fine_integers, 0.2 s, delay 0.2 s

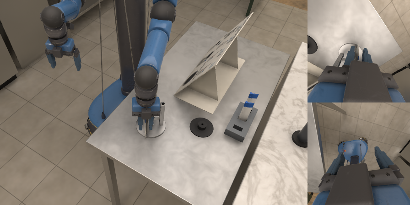R 426 -175 161, 0 0 -100, 0 -100 0, 94. L 637 179 99, 12 1 -99, 17 -99 1, 26. Base. Camera 1229 249 934, -64 -5 -76, -11 99 3
42647,-17549,16134,31416,1,-7,9400,63737,17927,9929,-31205,-2651,-1893,2595,0,0,0

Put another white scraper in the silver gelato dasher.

42646,-17544,16135,31416,1,-3,9400,63759,18024,14814,-31207,-2652,-1899,2595,1,5,0
